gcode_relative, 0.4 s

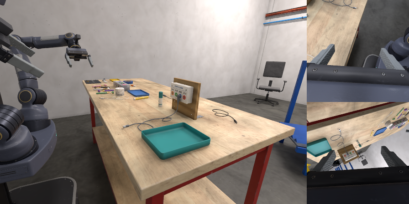R 239 -379 280, 61 51 -60, -30 86 42, 110. L 349 114 244, 22 -72 -66, -95 -30 1, 110. Base. Camera 375 -913 301, 38 88 -28, 92 -39 3

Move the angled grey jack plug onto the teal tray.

T1 G91 G1 X-1.5 Y1.2 Z0.5
T2 G91 G1 X-1.4 Y1.2 Z0.1
M100 (base) 5.6 -6.6 1.6
